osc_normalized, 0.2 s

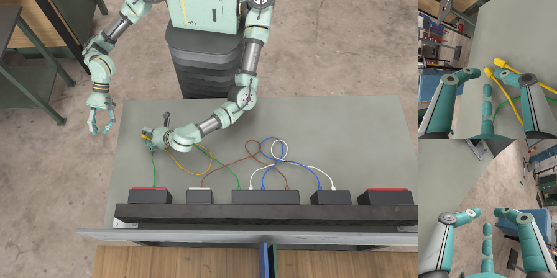R 596 -310 995, 77 -4 -63, 27 -88 39, 29, tips 0 -23 147, 19 11 147, -20 11 147. L 535 -154 878, -20 -79 -59, -77 49 -41, 30, tips 0 23 146, 20 -11 147, -19 -11 147. Base. Camera 987 297 1988, -40 -16 -90, -23 97 -7

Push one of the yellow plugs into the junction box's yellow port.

[0.000, 0.000, 0.000, 0.000, 0.000, 0.000, 0.59, 0.000, 0.000, 0.000, 0.000, 0.000, 0.000, 0.000, 0.000, 0.000, -0.001, -0.075, -0.047, 0.012, 0.004, -0.002, 0.58, 0.000, 0.000, 0.000, 0.000, 0.000, 0.000, 0.000, 0.000, 0.000, 0.000, 0.000, 0.000]
